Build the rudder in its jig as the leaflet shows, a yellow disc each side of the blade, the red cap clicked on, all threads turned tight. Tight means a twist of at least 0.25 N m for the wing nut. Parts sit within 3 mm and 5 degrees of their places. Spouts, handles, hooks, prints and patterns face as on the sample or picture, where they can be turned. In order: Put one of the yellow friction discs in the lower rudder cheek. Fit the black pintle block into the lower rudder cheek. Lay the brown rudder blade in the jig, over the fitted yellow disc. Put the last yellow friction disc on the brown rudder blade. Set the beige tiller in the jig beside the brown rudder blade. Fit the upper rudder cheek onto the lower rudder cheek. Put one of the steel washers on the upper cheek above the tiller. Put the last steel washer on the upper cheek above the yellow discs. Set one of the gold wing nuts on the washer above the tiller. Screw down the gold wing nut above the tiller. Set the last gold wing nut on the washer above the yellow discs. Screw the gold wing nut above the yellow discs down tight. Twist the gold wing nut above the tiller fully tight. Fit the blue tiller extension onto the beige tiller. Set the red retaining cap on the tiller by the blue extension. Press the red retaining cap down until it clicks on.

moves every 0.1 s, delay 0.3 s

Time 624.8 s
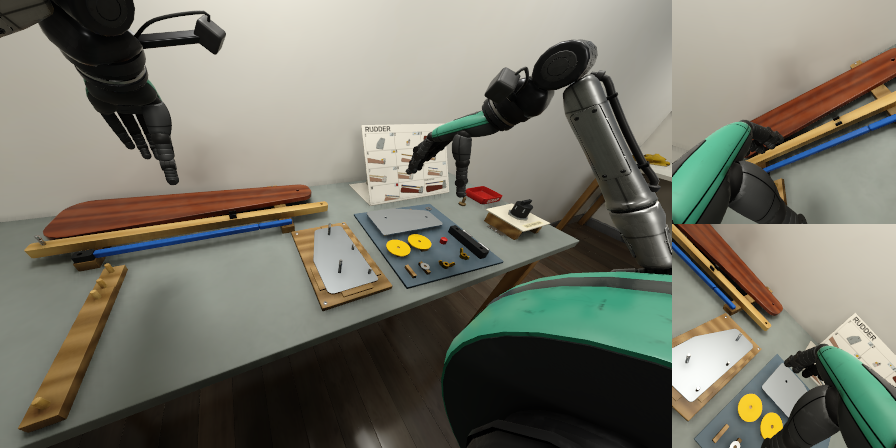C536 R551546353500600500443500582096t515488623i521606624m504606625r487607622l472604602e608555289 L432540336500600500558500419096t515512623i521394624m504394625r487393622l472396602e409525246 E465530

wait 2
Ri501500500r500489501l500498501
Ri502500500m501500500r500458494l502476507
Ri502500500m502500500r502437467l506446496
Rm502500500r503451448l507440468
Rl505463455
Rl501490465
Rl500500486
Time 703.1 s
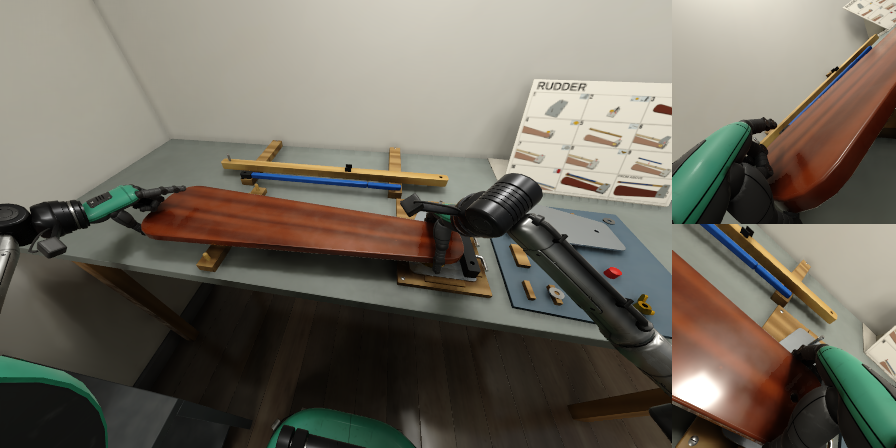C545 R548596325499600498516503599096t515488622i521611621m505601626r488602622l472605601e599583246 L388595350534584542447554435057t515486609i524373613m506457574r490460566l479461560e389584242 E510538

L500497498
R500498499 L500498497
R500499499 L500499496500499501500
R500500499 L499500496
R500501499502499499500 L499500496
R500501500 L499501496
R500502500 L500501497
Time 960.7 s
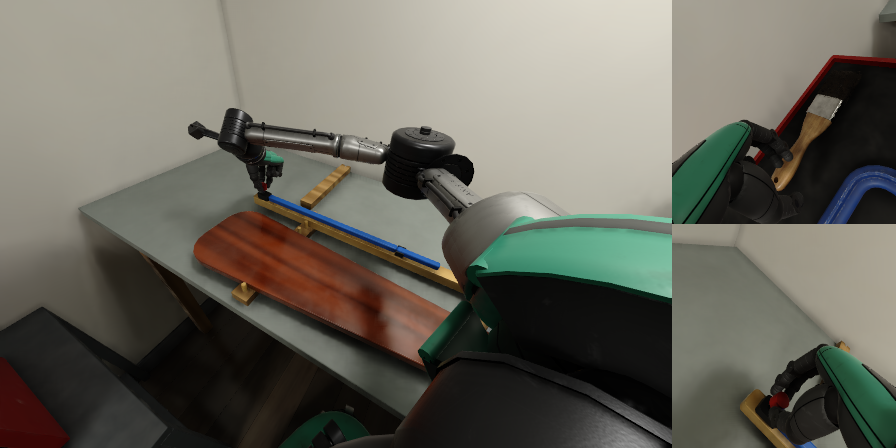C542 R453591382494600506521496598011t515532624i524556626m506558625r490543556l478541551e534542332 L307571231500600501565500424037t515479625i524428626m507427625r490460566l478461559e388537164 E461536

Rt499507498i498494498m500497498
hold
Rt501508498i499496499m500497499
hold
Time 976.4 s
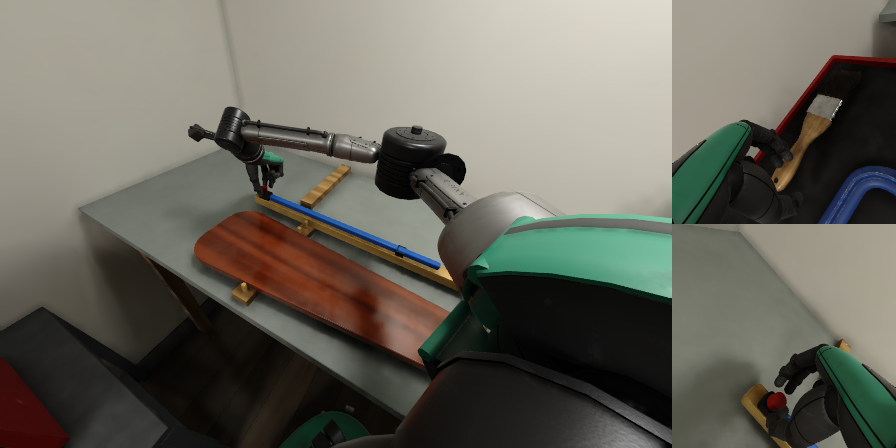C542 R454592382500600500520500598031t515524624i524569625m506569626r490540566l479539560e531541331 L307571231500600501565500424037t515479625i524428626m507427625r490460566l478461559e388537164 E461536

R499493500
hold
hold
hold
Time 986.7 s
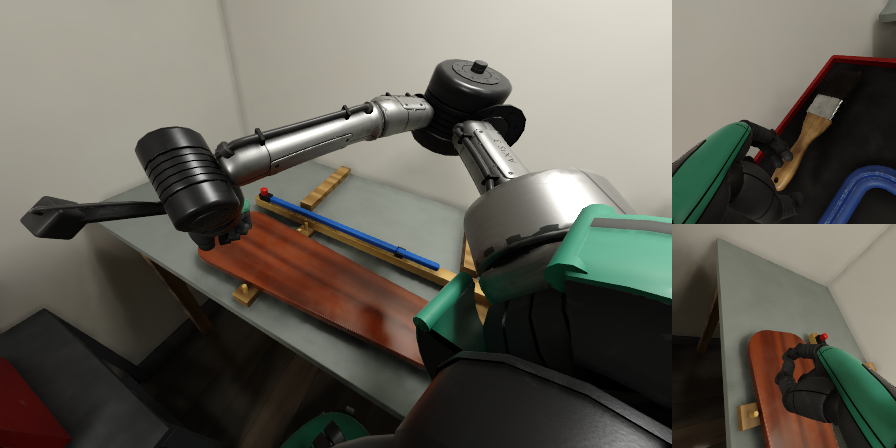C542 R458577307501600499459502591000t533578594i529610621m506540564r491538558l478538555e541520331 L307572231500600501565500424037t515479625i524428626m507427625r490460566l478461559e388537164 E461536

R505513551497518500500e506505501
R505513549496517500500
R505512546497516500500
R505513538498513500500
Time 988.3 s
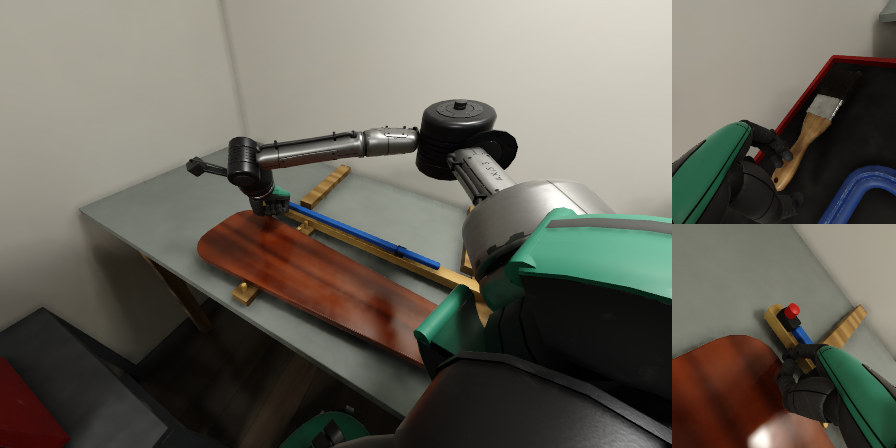C542 R462600352499599486511514598000t533578594i529610621m506540564r491538558l478538554e545531332 L307571231500600501565500424037t515479625i524428626m507427625r490460566l478461559e388537164 E461536

hold
R500500499
R500500498
R499500497
R499500497
R499500497
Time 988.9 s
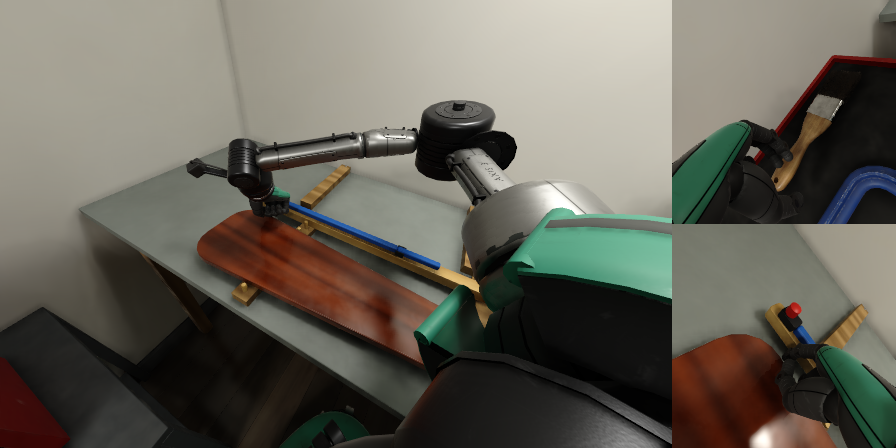C542 R462600352499599486511514598000t533578594i529610621m506540564r491538558l478538554e545532332 L307571231500600501565500424037t515479625i524428626m507427625r490460566l478461559e388537164 E461536

R499500497
R499500498
R499500498
hold
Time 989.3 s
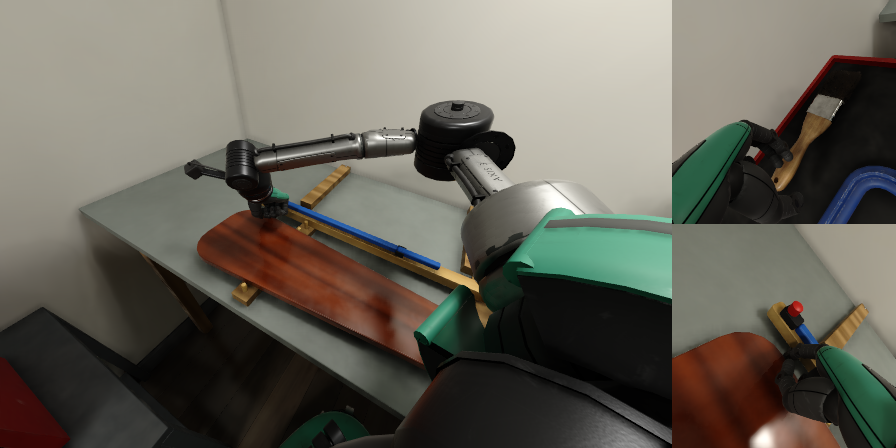C542 R462600350499599486511514598000t533578594i529610621m506540564r491538558l478538554e544532332 L307571231500600501565500424037t515479625i524428626m507427625r490460566l478461559e388537164 E461536

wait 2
R500500499i500498501
hold
R499500498
hold
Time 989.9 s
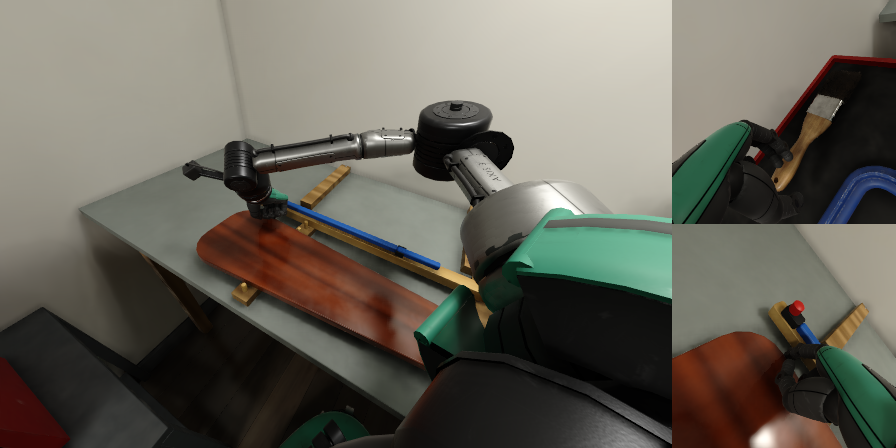C542 R461601350499599486511514598000t533578594i529611621m506540564r491538558l478538554e544532332 L307571231500600501565500424037t515479625i524428626m507427625r490460566l478461559e388537164 E461536

R499500498i500497501
hold
hold
Ri501496501
hold
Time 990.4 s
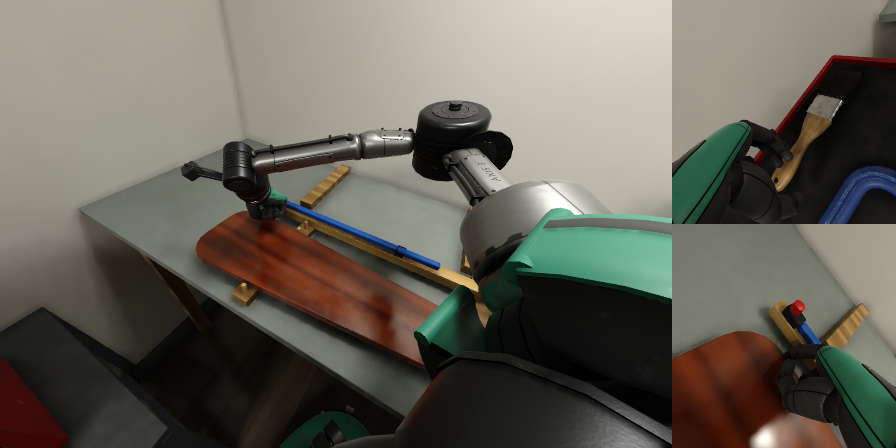C542 R461601349499599486511514598000t533578594i528611621m506540564r491538558l478538554e543532332 L307571231500600501565500424037t515479625i524428626m507427625r490460566l478461559e388537164 E461536

hold
R500499500
R501497500
R501493501
R501489502
R500482501i500498501
R499476497i500500501
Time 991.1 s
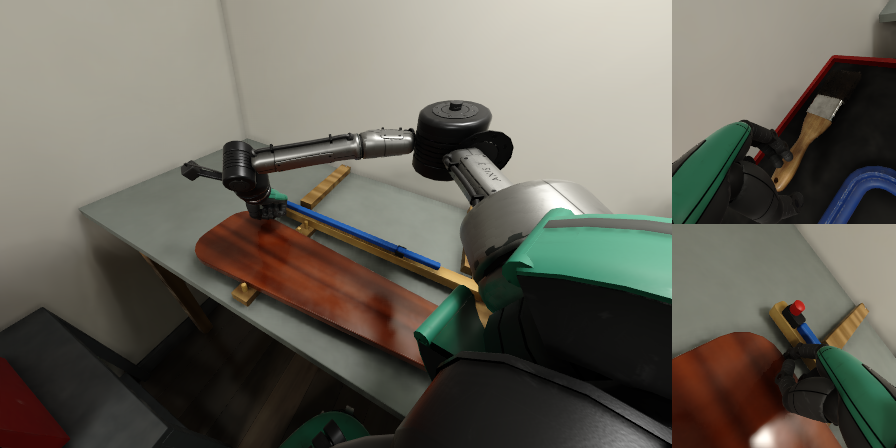C542 R461600349499599486511514598000t533578594i529609621m506540564r491538558l478538554e543532332 L307571231500600501565500424037t515479625i524428626m507427625r490460566l478461559e388537164 E461536

R495470490i500502500e497488499
R491467482e491484498
R487465475e486482497
R485464471
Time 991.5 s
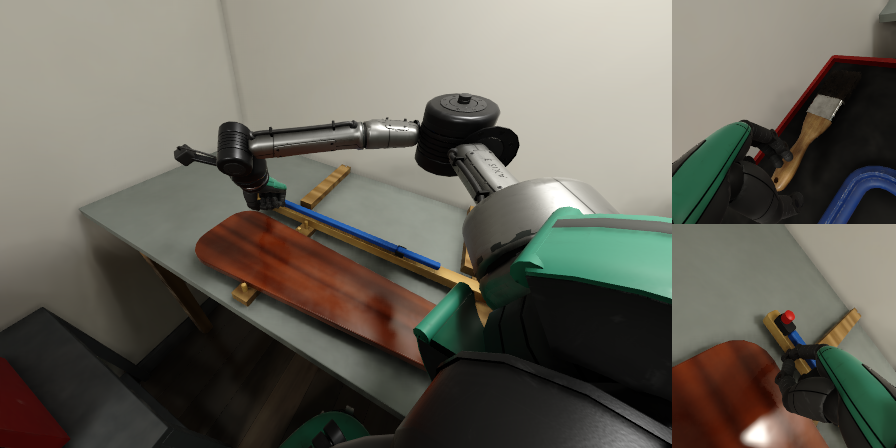C542 R461593349499599486511514598000t533578594i529608622m506540564r491538558l478538554e544530332 L307571231500600501565500424037t515479625i524428626m507427625r490460566l478461559e388537164 E461536

R486467471
R487471474
R490479481
R494487489
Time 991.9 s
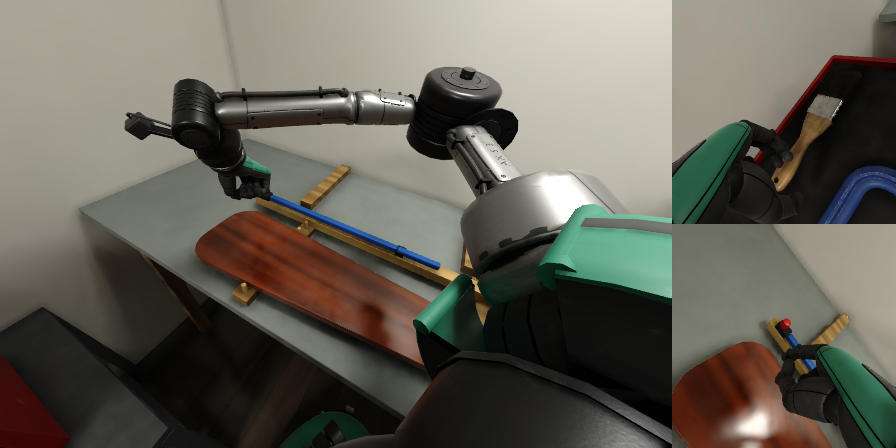C542 R455576338499599487511513599000t533578594i529609622m506540564r491538558l478538554e539522331 L307571231500600501565500424037t515479625i524428626m507427625r490460566l478461559e388537164 E461536

R497494495
hold
hold
hold
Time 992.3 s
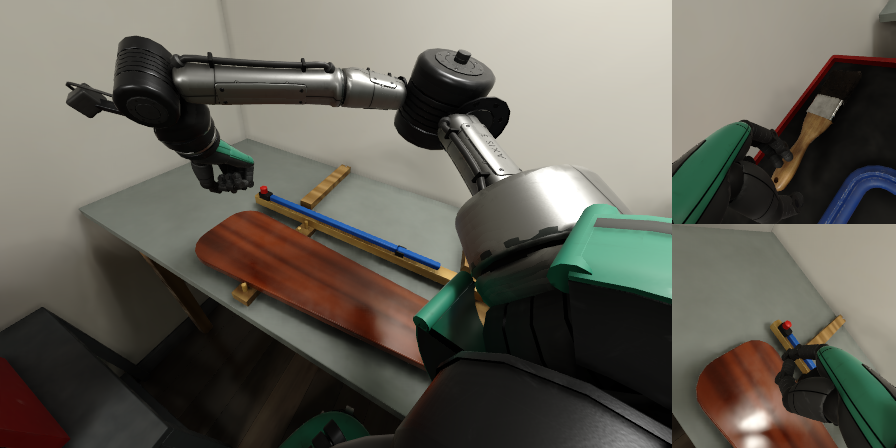C542 R452568330499599487511513599000t533578594i529609622m506540564r491538558l478538554e534518329 L307571231501600501565500424037t515479625i524428626m507427625r490460566l478461559e388537164 E461536

Rt500498503i499500500m500500501
Rt498485515i497500500m500498511r499499503l500499501
Rt493454531i495498502m499510541r499498528l502494512
Rt488427527i494497502m499541556r498525558l500506540
Rt486430513i495497502m498565545r497556558l496541552
Rt488454499m499554519r498563532l493567533
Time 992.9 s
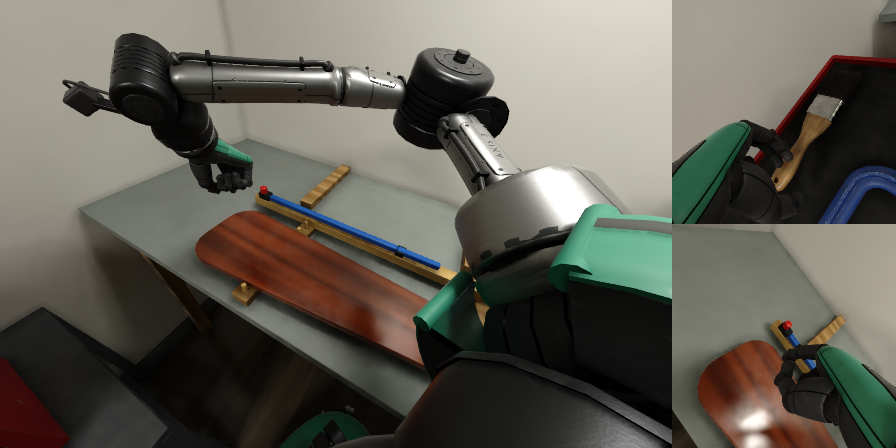C542 R452568330499599487511513598000t533577596i529609622m506540565r490538558l478538554e533518329 L307571231500600501565500424037t515479625i524428626m507427625r490460566l478461559e388537164 E461536

Rt493478495m500528502l495559506
Rm500510499r500517498l497527495
Rt499497499r500511498l500508497
Rl500504498
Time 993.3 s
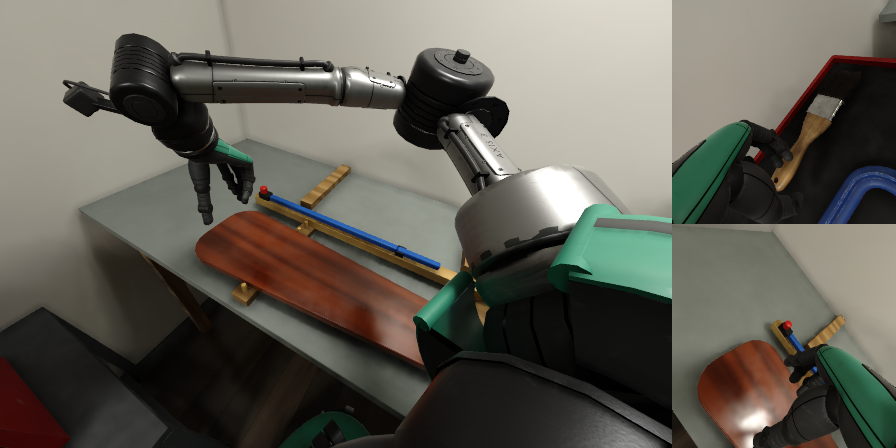C542 R452568330499599487511513598089t518497626i522605624m504596626r487584624l476573609e533518329 L307571231500600501565500424037t515479625i524428626m507427625r490460566l478461559e388537164 E461536

hold
hold
hold
hold
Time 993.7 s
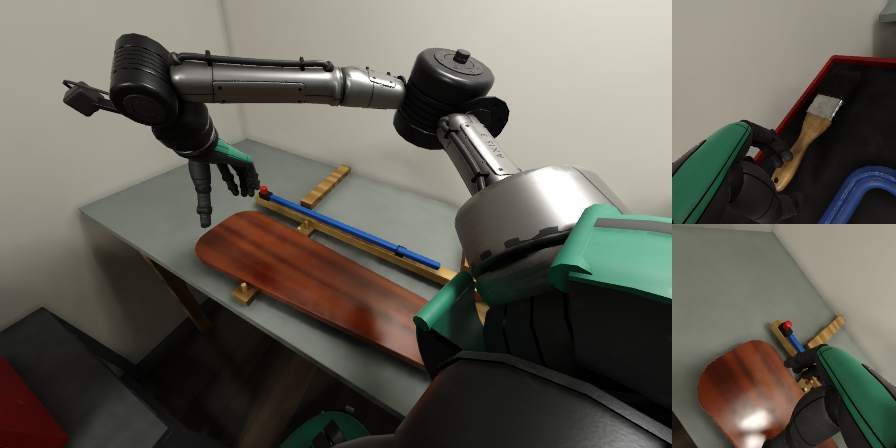C542 R452568330499599487511513598096t515488623i521604625m504606625r487605622l472602604e533518329 L307571231500600501565500424037t515479625i524428626m507427625r490460566l478461559e388537164 E461536

hold
hold
hold
hold
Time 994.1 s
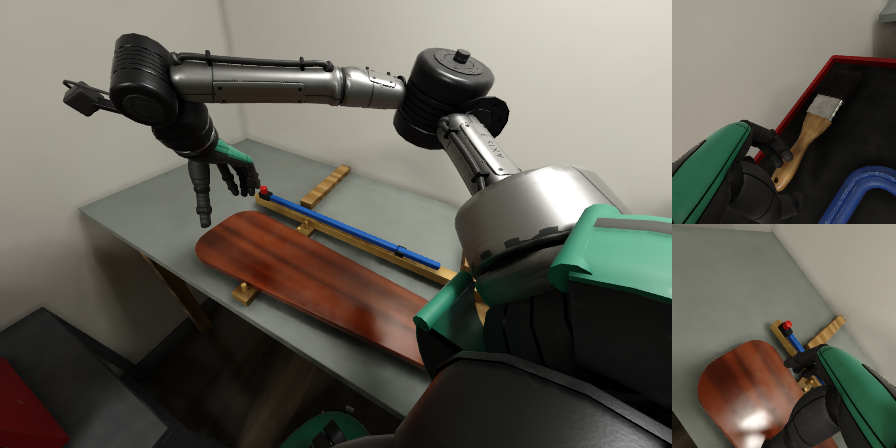C542 R452568330499599487511513598096t515488623i521604625m504606625r487606622l472604602e533518329 L307571231500600501565500424037t515479625i524428626m507427625r490460566l478461559e388537164 E461536

hold
hold
hold
hold
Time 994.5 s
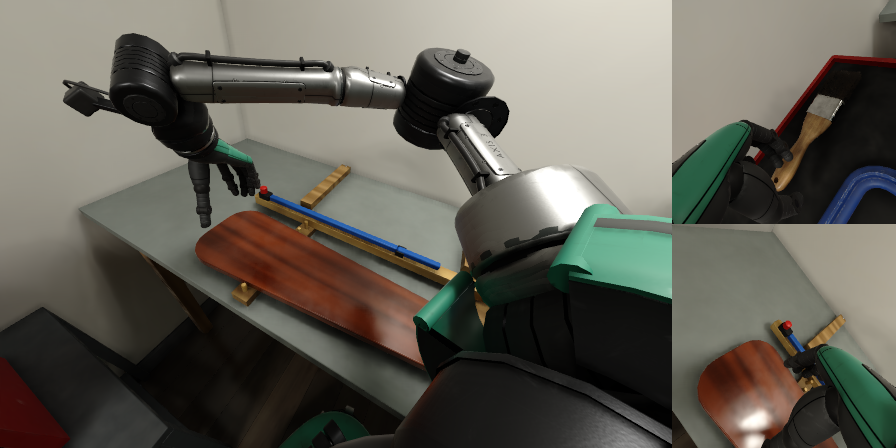C542 R452568330499599487511513598096t515488623i521604625m504606625r487606622l472604602e533518329 L307571231500600501565500424037t515479625i524428626m507427625r490460566l478461559e388537164 E461536

done
